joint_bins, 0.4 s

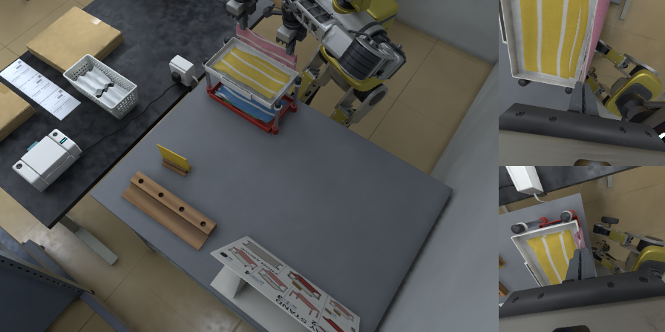R joints 127 52 -98 121 -58 98 -42, 323 -188 264, -2 -1 -100, -93 -36 2, 2. L joints 131 15 -93 115 131 -81 26, 252 -7 264, -3 -1 -100, -93 -36 3, 3. Torso joints 336. Base. Camera 851 706 1236, -23 -39 -89, -85 53 -1

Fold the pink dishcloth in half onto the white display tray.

118 117 119 118 119 121 124 0 116 133 118 128 117 132 120 12 128 128 128 128
